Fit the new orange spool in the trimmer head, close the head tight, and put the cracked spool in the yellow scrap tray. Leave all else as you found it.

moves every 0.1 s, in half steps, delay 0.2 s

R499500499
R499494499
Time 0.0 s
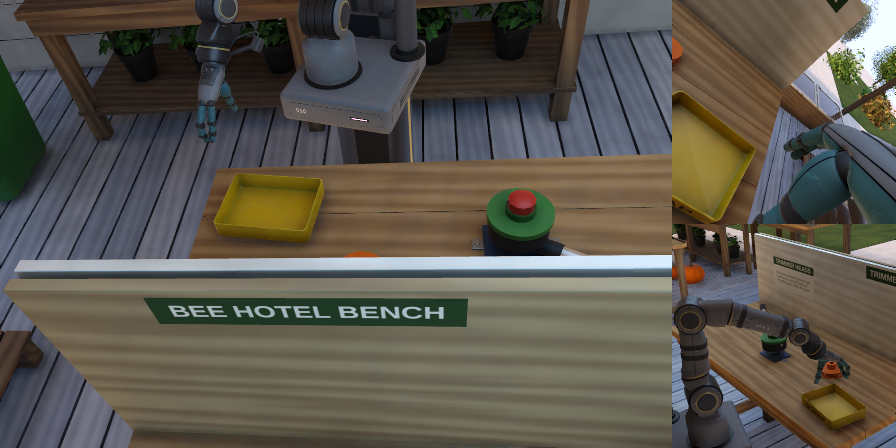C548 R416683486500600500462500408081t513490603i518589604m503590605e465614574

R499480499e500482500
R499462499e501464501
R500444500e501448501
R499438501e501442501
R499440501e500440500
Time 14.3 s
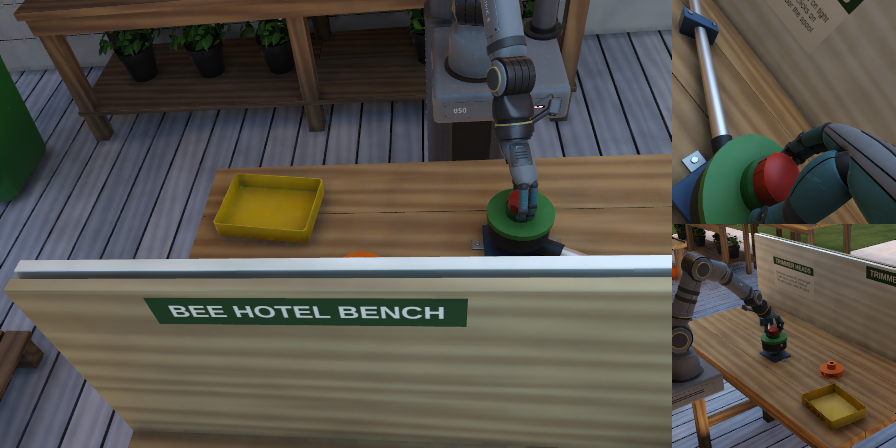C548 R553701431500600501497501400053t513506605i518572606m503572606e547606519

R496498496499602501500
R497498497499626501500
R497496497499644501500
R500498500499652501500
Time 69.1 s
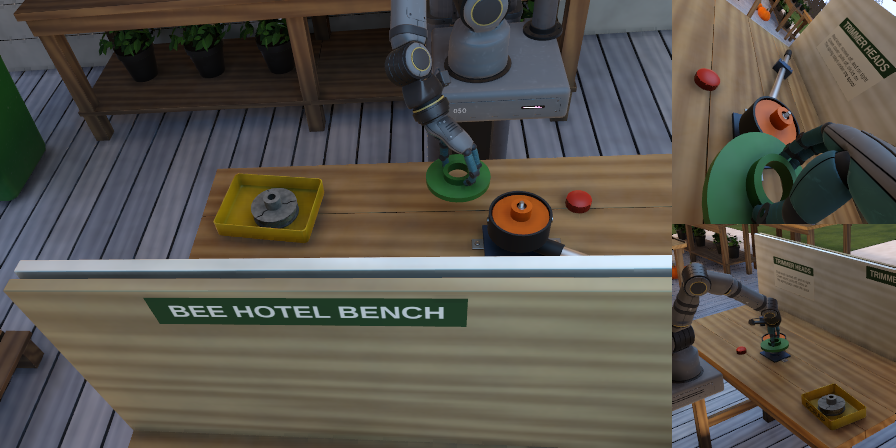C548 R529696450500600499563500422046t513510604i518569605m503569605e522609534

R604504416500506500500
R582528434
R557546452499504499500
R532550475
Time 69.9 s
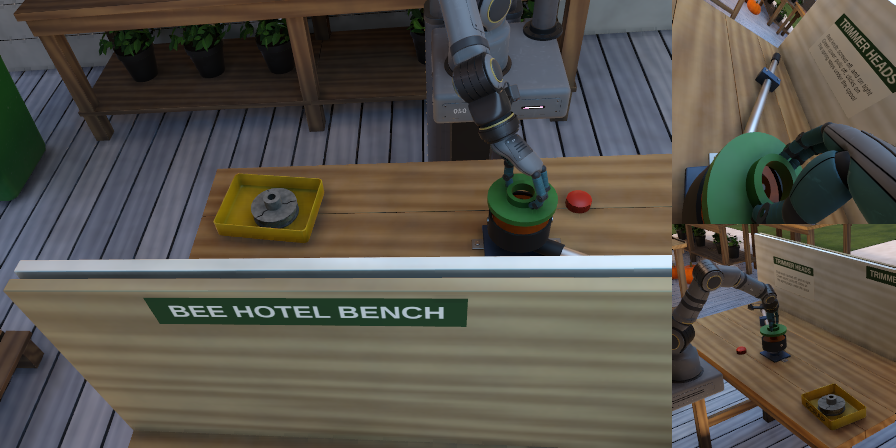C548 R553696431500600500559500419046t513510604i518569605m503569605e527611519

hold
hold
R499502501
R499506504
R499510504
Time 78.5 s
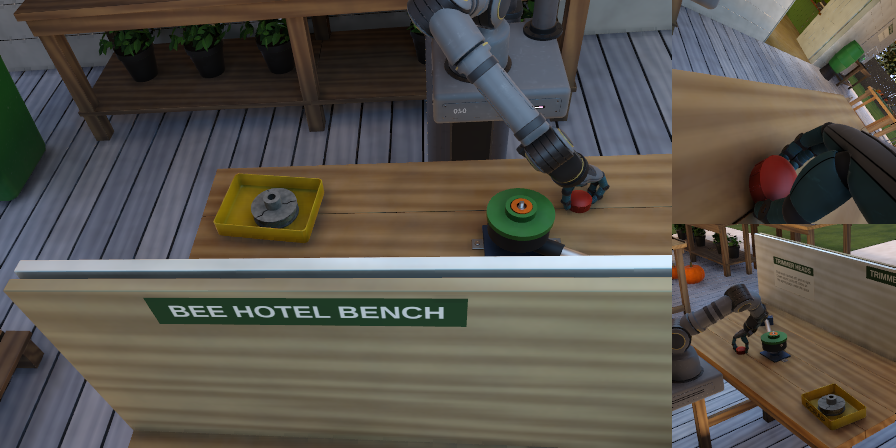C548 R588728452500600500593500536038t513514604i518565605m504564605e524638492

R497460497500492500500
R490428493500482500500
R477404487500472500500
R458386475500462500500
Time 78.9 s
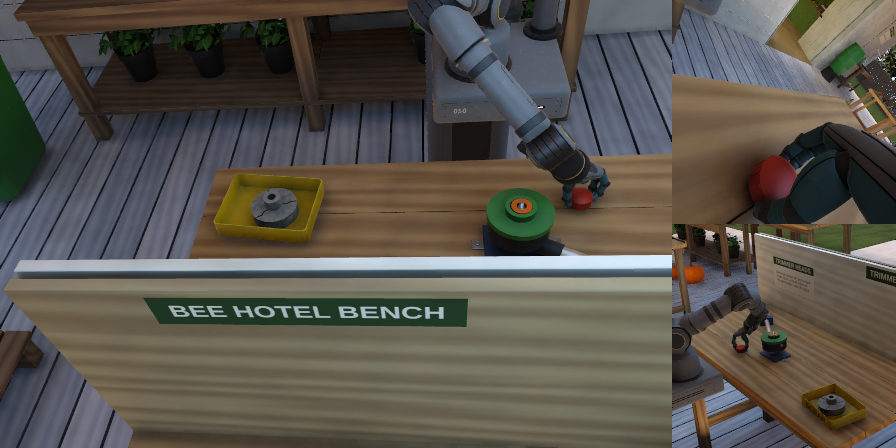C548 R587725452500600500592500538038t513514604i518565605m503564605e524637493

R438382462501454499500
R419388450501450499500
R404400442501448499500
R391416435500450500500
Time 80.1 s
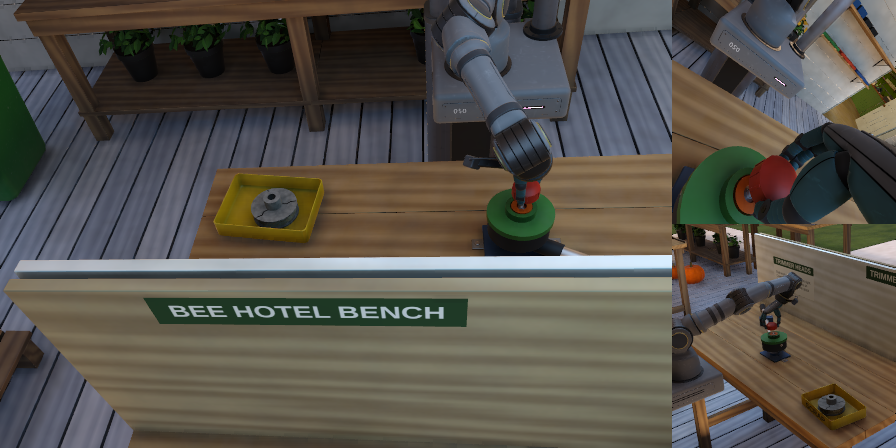C548 R554695431501600500551500586038t513514604i518565605m503564605e533646485

hold
hold
hold
R500502500
R500506500
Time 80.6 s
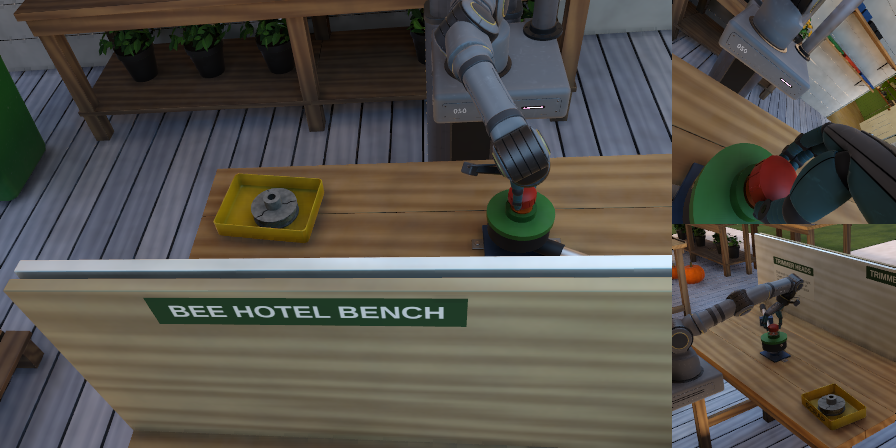C548 R553697431500600500549500587038t513514604i518565605m503564605e535648484

R500510500
R500514500
R500516500
R500518500
hold
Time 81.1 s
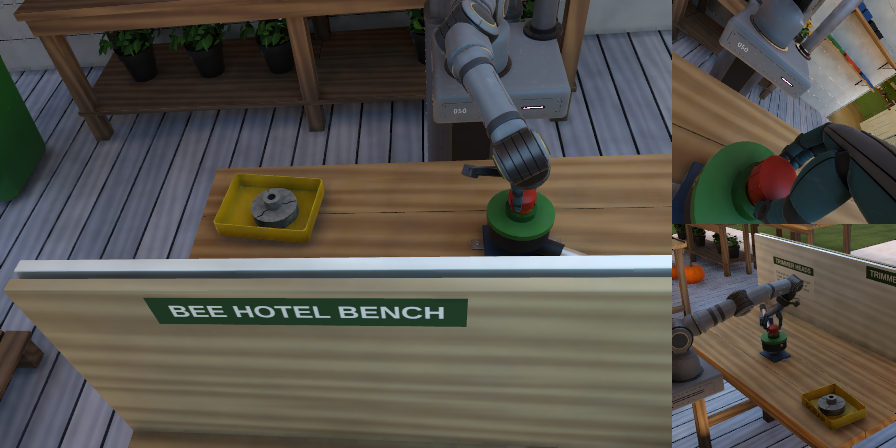C548 R553698431500600500549500587038t513514604i518565605m503564605e535648484

hold
hold
R500502500500518500500
R500502500500542500500
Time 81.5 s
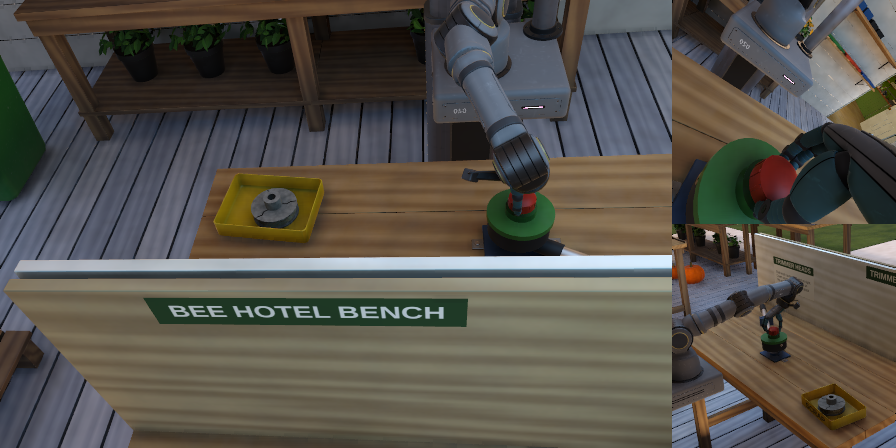C548 R553700431500600500549500587038t513514604i518565605m503564605e535649484

R500502500500582500500
R500502500499616499500
R500502500499640499500
R500502500500652497500
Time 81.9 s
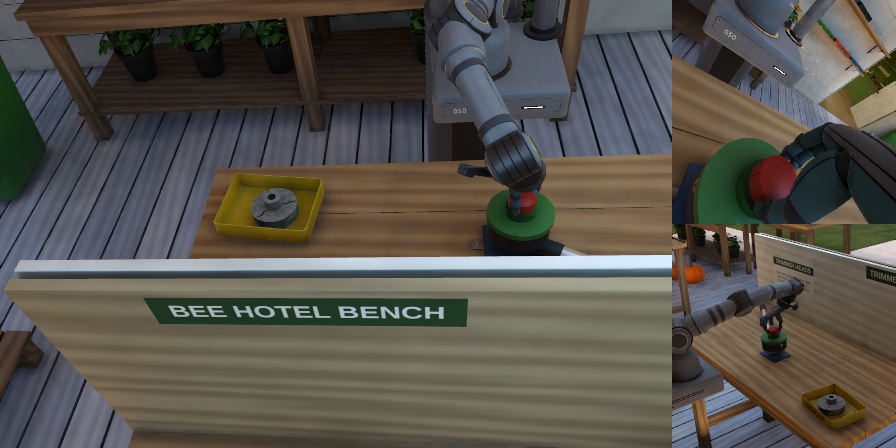C548 R553700431499600500564501577038t513514604i518565605m504564605e530647486

R500502500501656499500
R500502500503656497500m500495499e466402608
R500502500500656497500
R500502500500656497500
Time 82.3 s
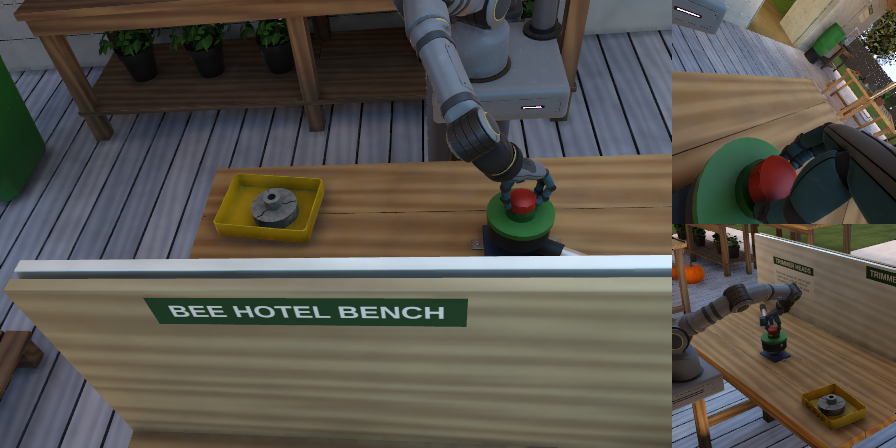C548 R553700431499600499599501513038t513513604i518564605m504563605e517634499

R499504501499656499500
R499506501500650500500
R499504501500628500500
R497502500497602500500t505519497i499491499
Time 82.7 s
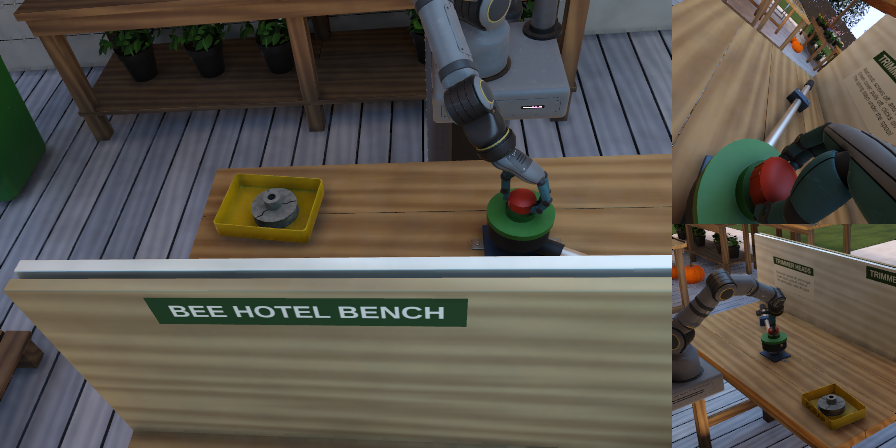C548 R553700431499600501576501435038t511512604i518564605m503563605e520618514

R497502500497582500500
R500502500497570500500e599478507
R500502500500566500500
R501502499500566500500i500488498e593494502
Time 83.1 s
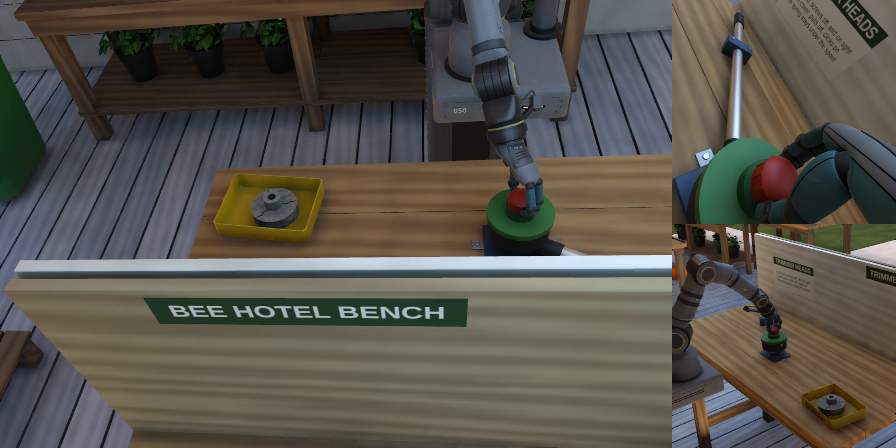C548 R553700431500600501523501403038t512514604i517565605m503564605e540607518

R501502499500568500500
R501502499499568501500e581506498
R501502499500570503500
R501502499500588503500
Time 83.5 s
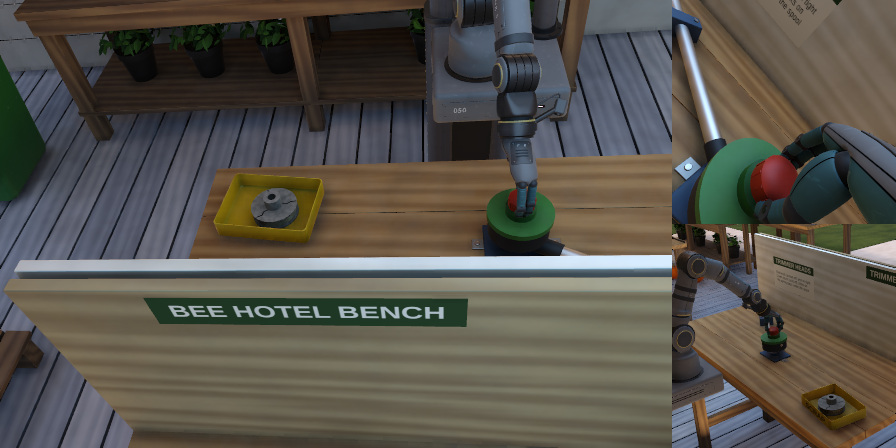C548 R553700431501600501487501401038t512514604i518565605m503564605e554606519

R500502497502614504500
R500502497502636504500
R500502497500648506500
R500502497500654506500
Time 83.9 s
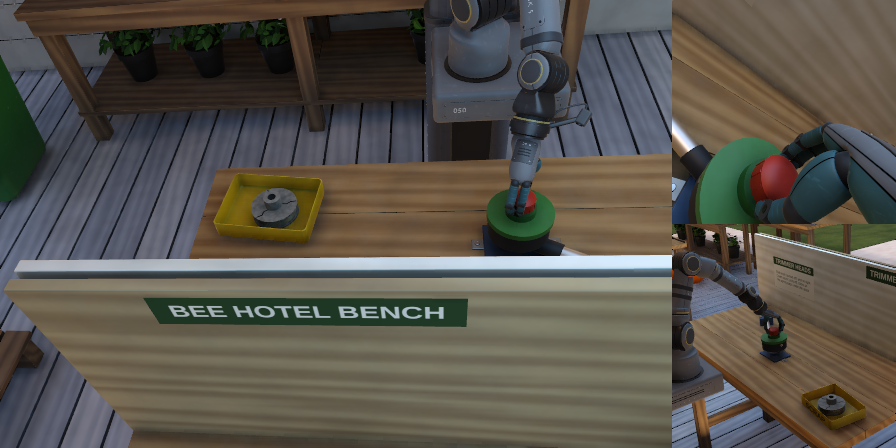C548 R553700431502600501446502416038t512514604i518565605m503565605e565607518

R501502499502654504500
R501502499501654501500
R501502499501654501500
R501502499501654501500
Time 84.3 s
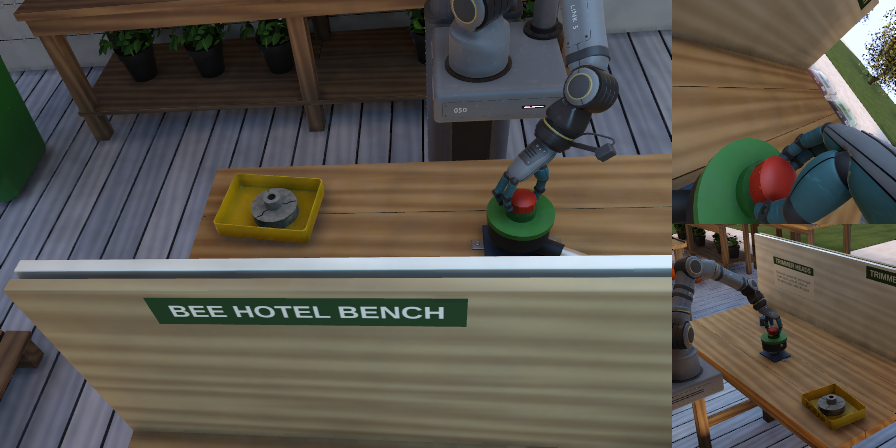C548 R553700431501600500402501481038t512513605i518564605m503563605e576617508

R501502499503652500500
R503502500503632500500
R503502500503604500500t505515497i499491498m500496499
R501502499503568500500t502506500i500496500m500498500
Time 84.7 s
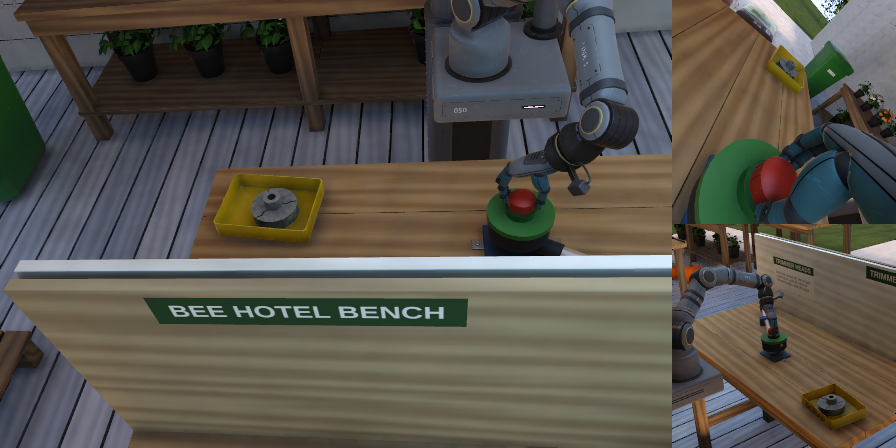C548 R553700431500600499420501560038t511513604i518564605m503564605e576633493

R501502499t500499500i500499500m500499500
Rt499498500i500501500m500501500
Rt500498500i500501500m500501500
Rt500498500i500502500m500502500
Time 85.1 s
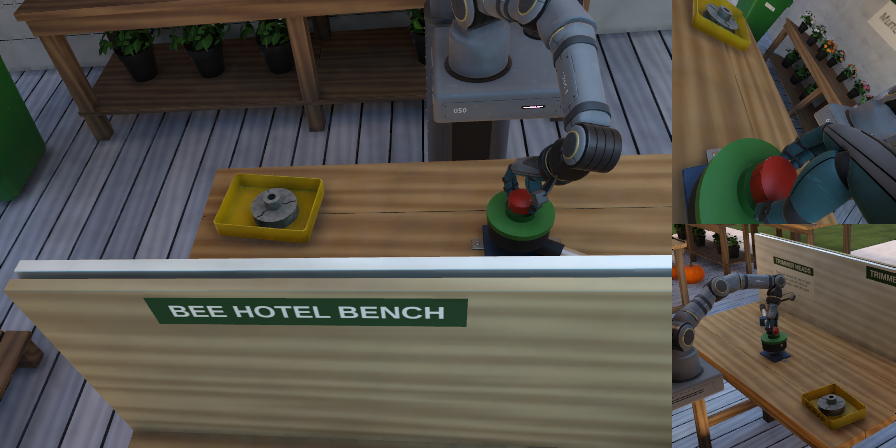C548 R553700431500600499456501590040t511513605i518566606m503565605e569642486

R500500500501500499500t500496500i500504500m500504500
Rt501495500i500506500m501507500
Ri500504500m501505500
Ri500501500m500502500
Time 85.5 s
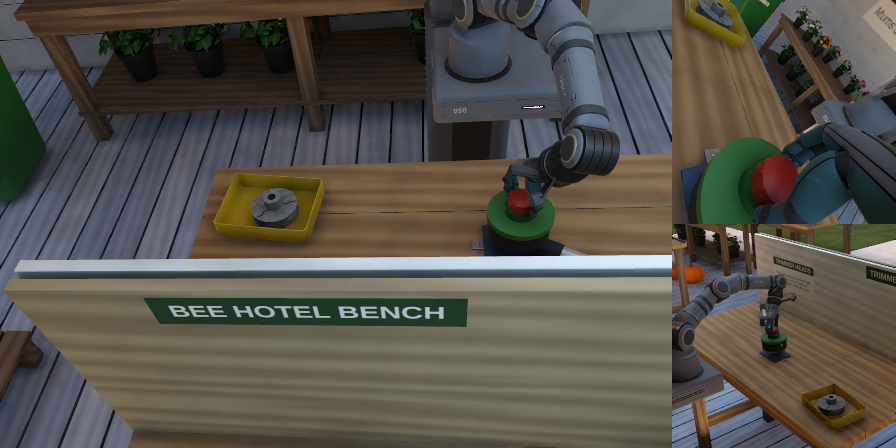C548 R553701431500600500457500590046t511510604i518569605m503568605e569643486

R500498500500484500500t501500500
R500498500500464500500t501500500
R500498500500430500500
R499498501500398500500
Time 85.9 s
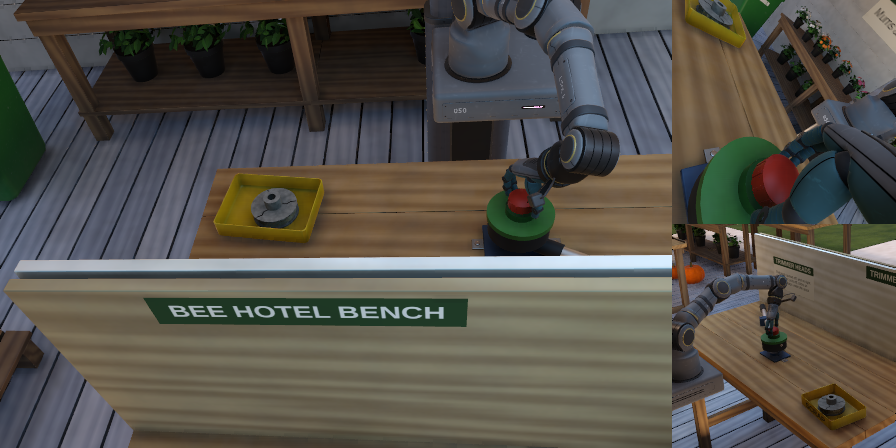C548 R553701431500600500456500590053t512506604i518572606m503572605e569643486

R499498501500374500500
R499498501500362500500
R500498503501356501500
R500498503500354503500
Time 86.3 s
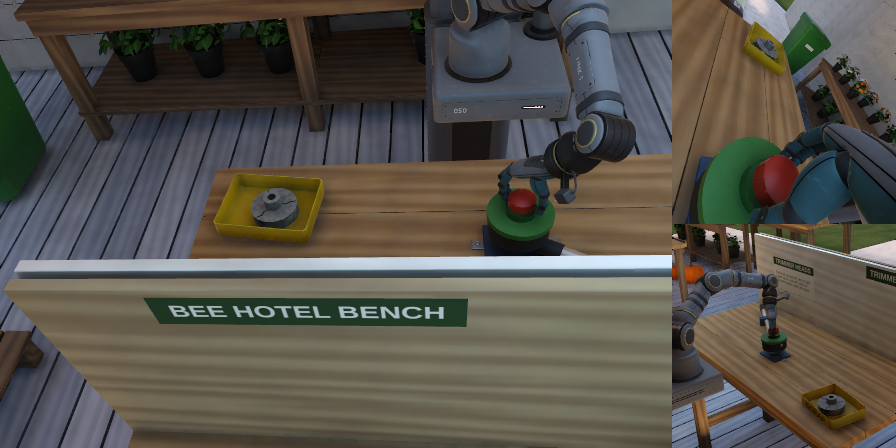C548 R553701430501600500422501562053t512506604i518572606m503572605e576634492

R501500501499354501500
R501500501500356500500
R501500501500356500500
R501502501500358500500
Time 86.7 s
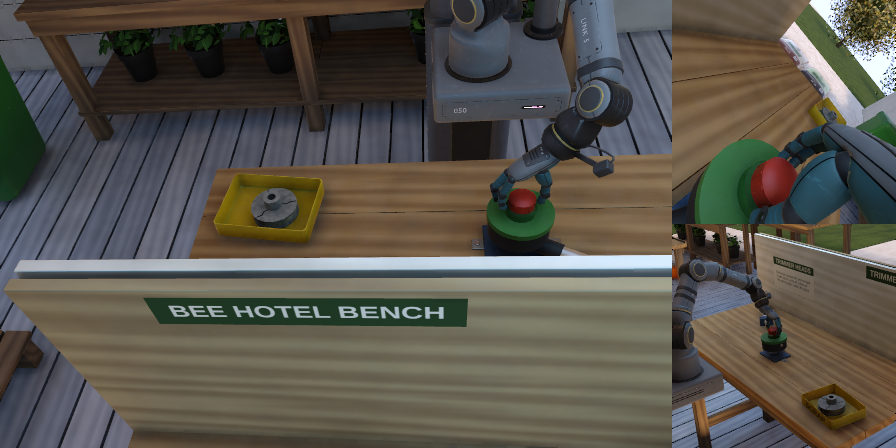C548 R553700430500600500401500490053t512506604i518572606m503572605e578619507

R503500503500366500500
R501502501500378497500
R501500501500390497500
R499498499499406499500
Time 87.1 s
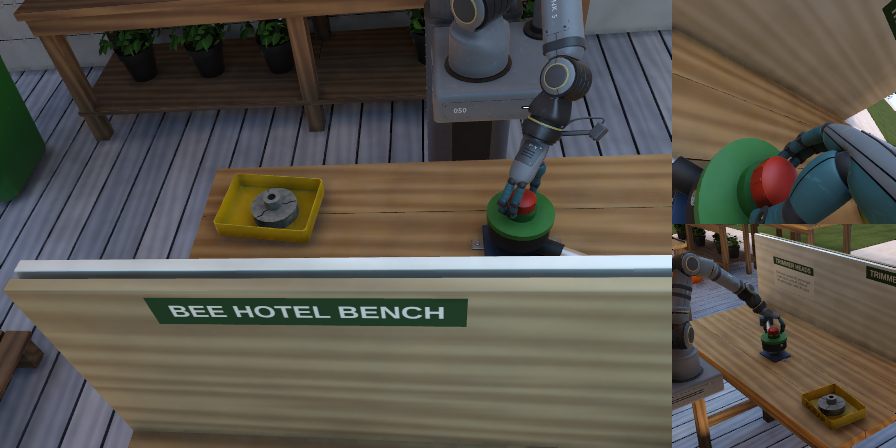C548 R553701431500600501435500424053t512506604i518572606m503572605e569609517

R497494497497418500500
R497494497497426500500e408498502
R497494497497430500500
R497496497499422499500e394516494
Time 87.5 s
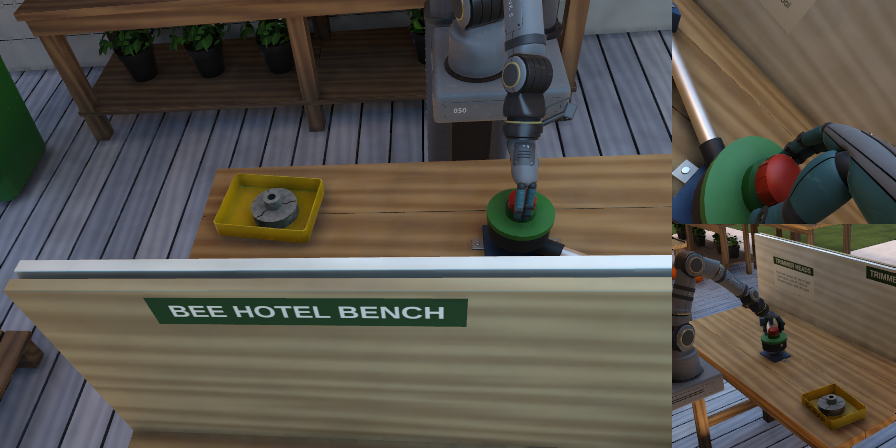C548 R554701431500600502484501401053t512506604i518572606m503572605e555606519

R498496496499412499500
R500494494498398496500
R500492494498382496500e373558475
R498492496498370496500
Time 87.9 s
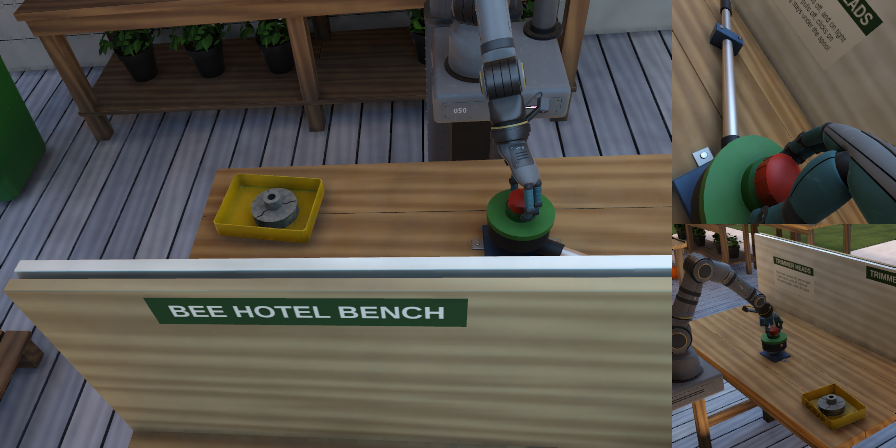C548 R553701431498600501525502403053t512506604i518572606m503572605e540607518

R497494497498362496500
R499496499498358496500
R496500499500356497500
R497500500501356499500
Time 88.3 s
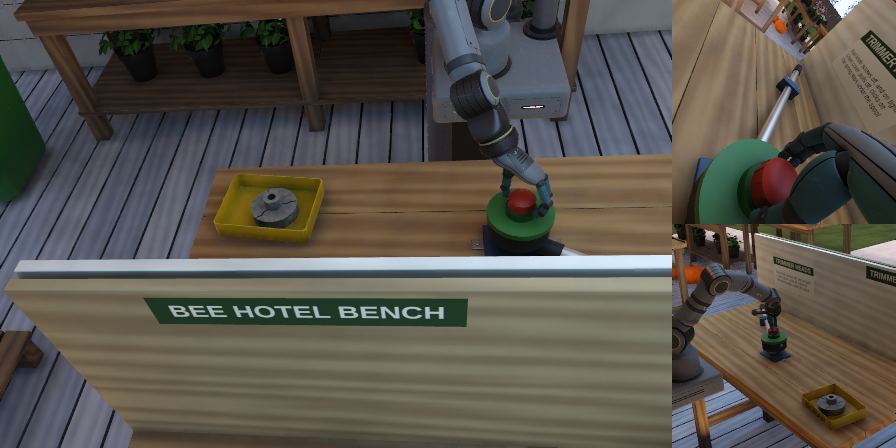C548 R554700431499600500579501438053t512506604i518572606m503572605e522617513

R496502502501356499500
R497502503501358501500
R497502503501358501500
R499500501501362501500t500503500i500497500m500497500
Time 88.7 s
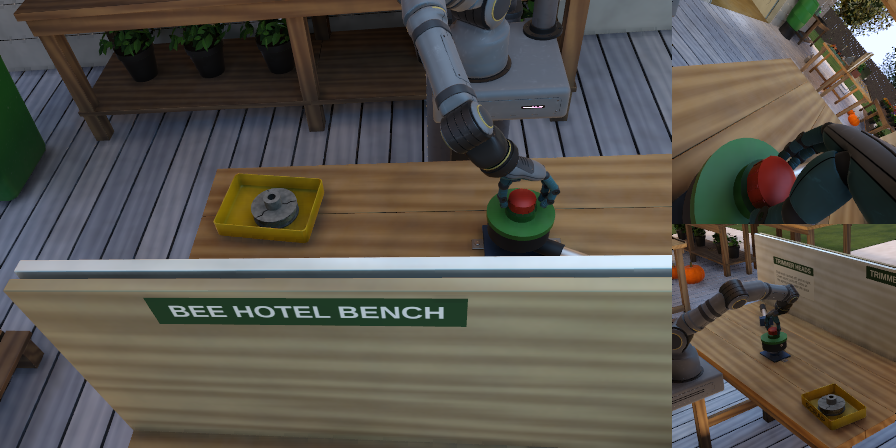C548 R553700430500600499599500511053t512506604i518572606m503572605e518633500

R500500503501382501500t500505500i500496500m500495500
R501498501503410500500t500505500i500496500m500495500
R501498501501444501500t500505500i500495500m500495500
R501498501501474501500t500504500i500495500m500495500
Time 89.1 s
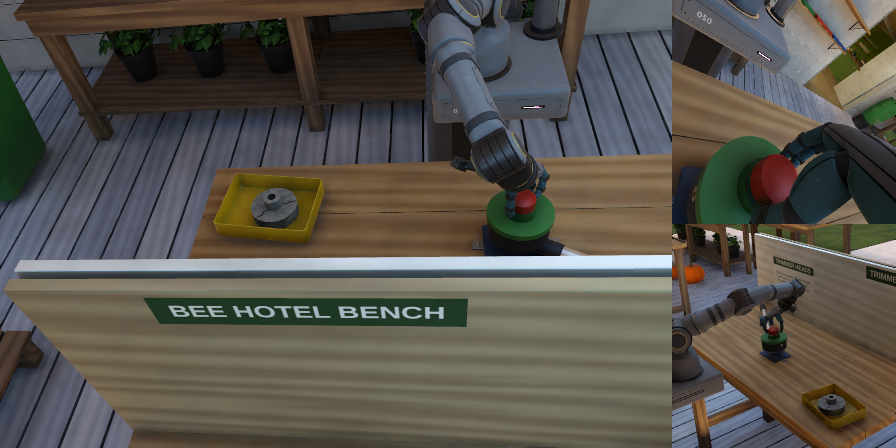C548 R553701430501600499566500575048t513509605i518570606m503570605e530646486

R499498501501508501500t500504500i500500499m500495500
R499498501500542500500t500501500i500499500m500499500
R497498500499582501500t500508499i500495499m500499499
R499500501499616501500t502514498i500490499m500496499
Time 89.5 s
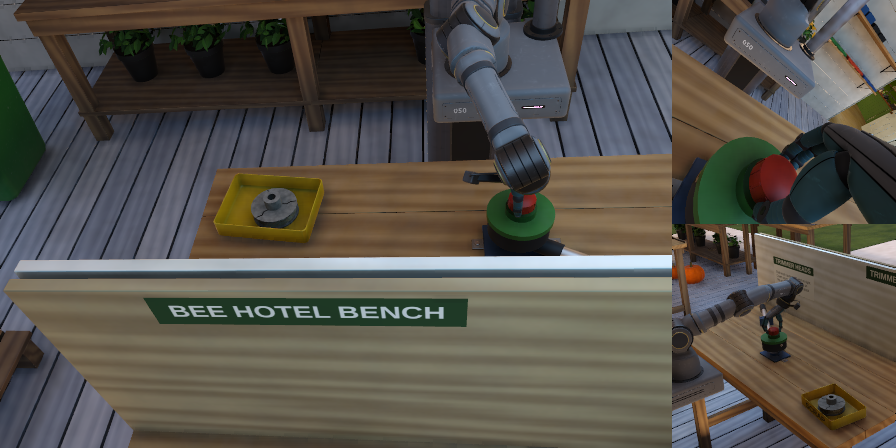C548 R553700431500600500548500588041t513512605i518567605m503564606e535649484

R499498501500640500500t502516497i500489498m500495498
R499498501501652499500
R500498503500656497500t503517497i499488499m501493499
R500498503500658497500m501494499
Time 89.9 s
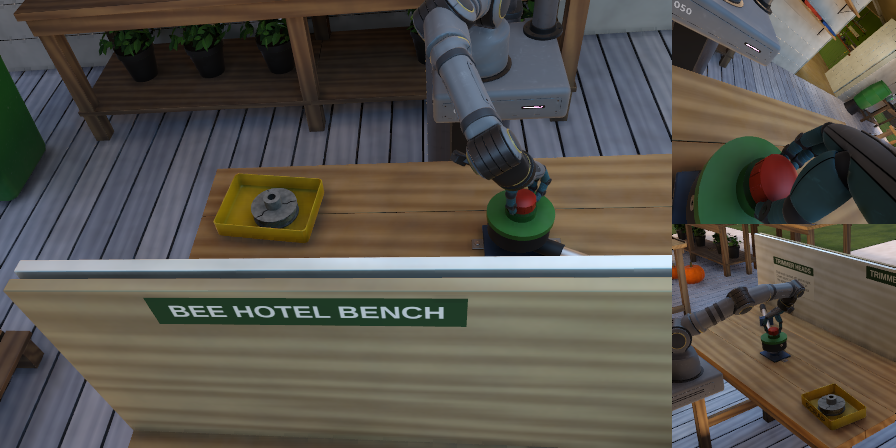C548 R553701430499600499585501553038t512514604i518566605m503564605e524641491

R500498503500658497500
R500500503501656499500
R500500503501656499500
R500502503500650500500
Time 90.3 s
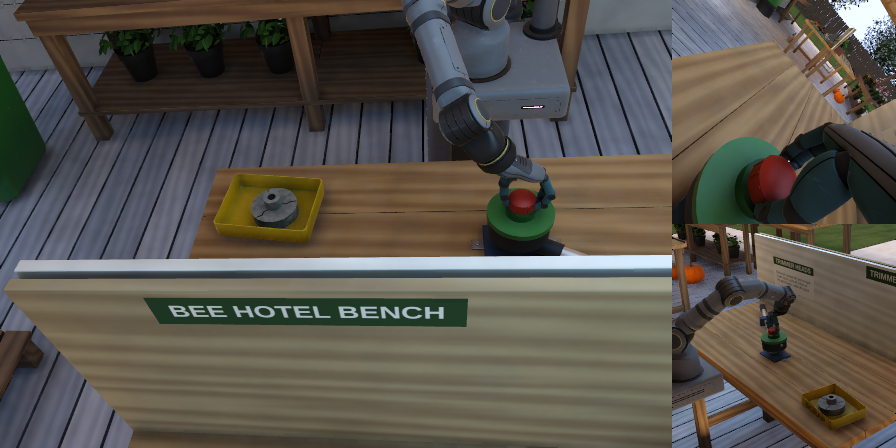C548 R553700430499600499596500474038t512513605i518564606m504563605e518625507

R500500503500628500500
R500500503497604500500
R500500503497584500500t506519497m500495499
R501500501497574500500e598478512
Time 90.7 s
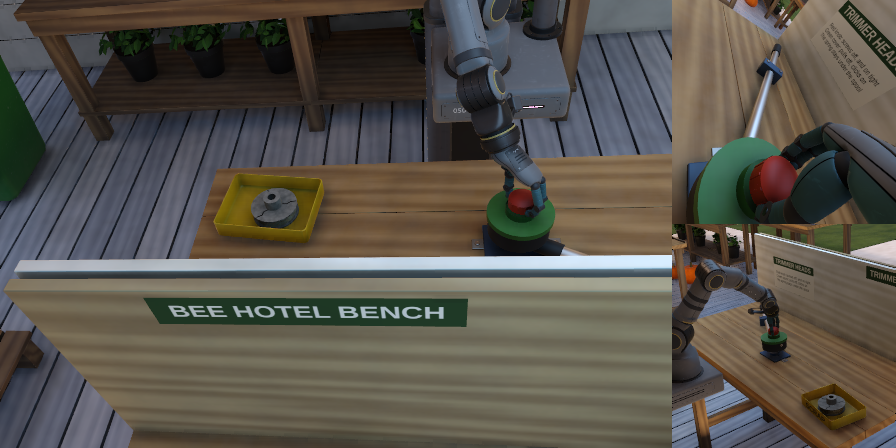C548 R553701431499600501549501413038t510513604i518564606m504563605e531611516

R501500501499570499500
R503500500500568500500
R503500500500568500500e592498503
R503498500500566500500
